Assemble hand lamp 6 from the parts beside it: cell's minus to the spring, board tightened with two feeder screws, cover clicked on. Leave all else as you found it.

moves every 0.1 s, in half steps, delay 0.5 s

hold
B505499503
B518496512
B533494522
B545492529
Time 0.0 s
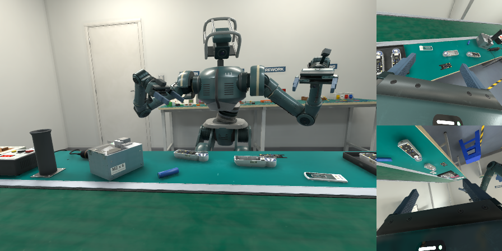C511 R486515457575552459547500588110e427530539 L613508432445548432420493559110e657545507

B548491530
B544491528
B531494521
B515497511
hold
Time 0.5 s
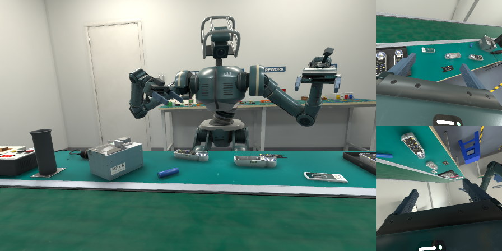C511 R485515446577552462544501590110e424530529 L614507427448548429417493555110e655545504

hold
hold
hold
hold
R499508488501516504460
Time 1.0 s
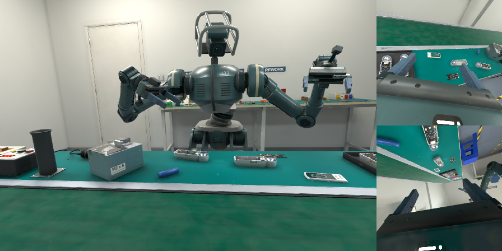C511 R486515426580552469536500593110e418530500 L615508417454548426413493549110e650545496

R499518473504532507460
R498526463507544509460
R496528455507554510460
R493530454510558512460
R492530457511558509460
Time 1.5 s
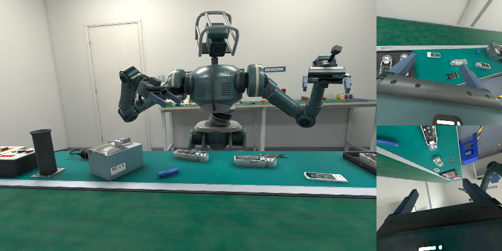C511 R486515425578553465541501591109e418529501 L615508417454548426413493549110e650545496

R493530458511558509463
R493530458510558507500
R493528460512558505500
R491530461514560504500e552508442
R492530463514558504500
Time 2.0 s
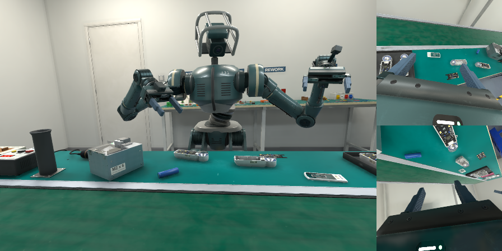C511 R485522415552561441575500566068e417528500 L615508417454548426413493549110e650545496

R492530465513558503500
R493528467515558500500e550484447
R495528468514558498500e539462448
R497528468514558498500e536446449
R498530469512558497500e539444452
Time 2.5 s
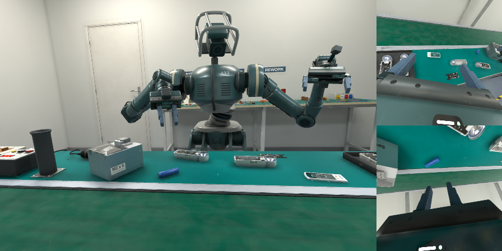C511 R483531403508572431599500512035e430529485 L615508417454548426413493549110e650545496

R498530469510558493500e543444455
R498528471512558490500e549448459
R498526471512556490500e556448462
R501526473510554491500e563460466
R502522477506544492500e558480476
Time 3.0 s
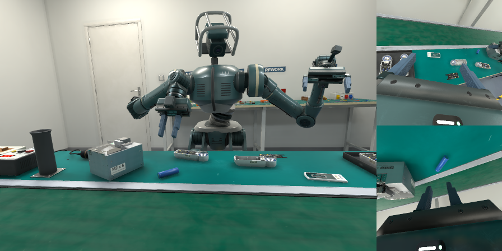C511 R482539394475581446591500459035e441519471 L615507417454548426413493549110e650545496

R502518485504532493500
R500508492501516498500
R499502498500506500500
hold
hold
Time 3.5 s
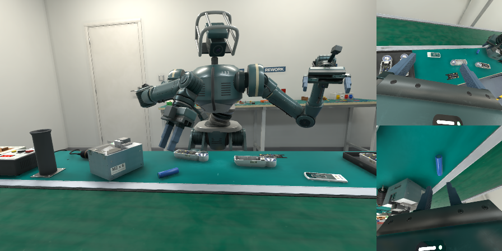C511 R482547387461587472559500420035e457508461 L615508417454548426413493549110e650545496

R500500500
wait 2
R495518495
R487536491499498498500
R482548486
R480552487500498500500
R485546490
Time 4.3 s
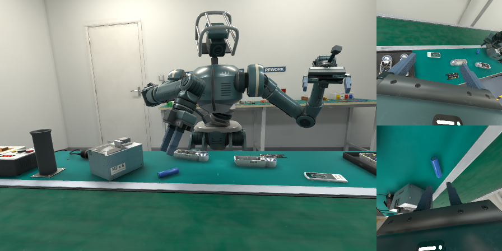C511 R482548386460588475553500415035e460507461 L615508417454548426413493549110e650545496

R490534493
R495522497
R498514499
R498508499
R500506500
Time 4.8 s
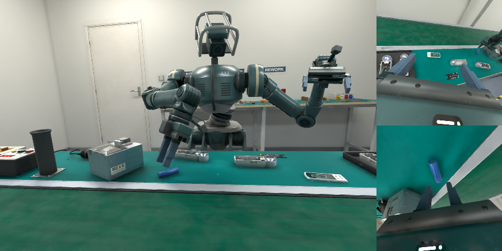C511 R478559383461588475554500416035e460512461 L615508417454548426413493549110e650545496

hold
hold
R500500500500500500495
hold
hold
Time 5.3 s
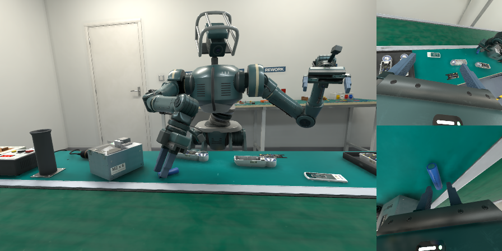C511 R476563382461588475554500416035e461514462 L615508417454548426413493549110e650545496

R500500500500500500495
hold
R500500500500500500495
hold
R500500500500500500495
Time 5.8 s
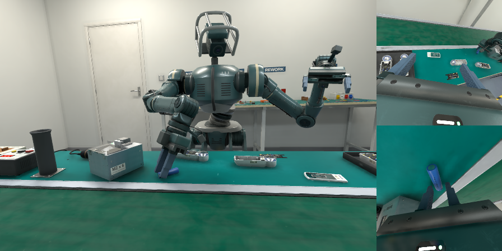C511 R477564382461588475554500416030e461514462 L615508417454548426413493549110e650545496

hold
R500500500500500500495
hold
R500500500500500500495
hold
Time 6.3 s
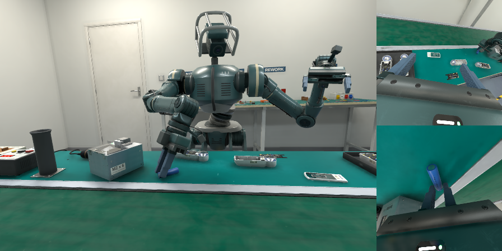C511 R477564382461588475554500416017e461514462 L615508417454548426413493549110e650545496

hold
R500468500
R504436499500496500500
R517432501498482501500
R533452505499468502500
R543474507497456505500
R552492508495448505500
R557500509495444504500
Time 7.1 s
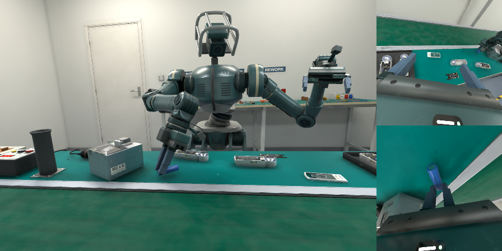C511 R477559382461588474554500416017e460513462 L615508417454548426413493549110e650545496

R557500509494442502500
R557500509494444502500
R557500511494446502500
R559500511494444502500
R559500511494444500500
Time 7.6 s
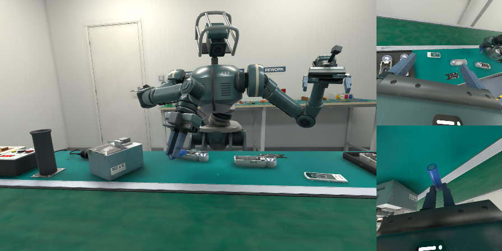C511 R489550384472586456584500446017e453510463 L615508417454548426413493549110e650545496

R560498512496446499500
R560498512496446499500
R560498514493444498500
R561500516493444498500
R559498517495444497500
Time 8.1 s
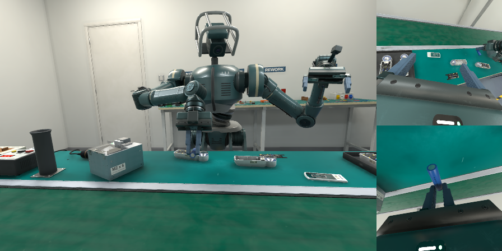C511 R505550387498582443600500497017e447511466 L615508417454548426413493549110e650545496

R559498517495444495500
R559498517495444495500
R559498519495444495500
R560498521496444495500
R558498521496444495500
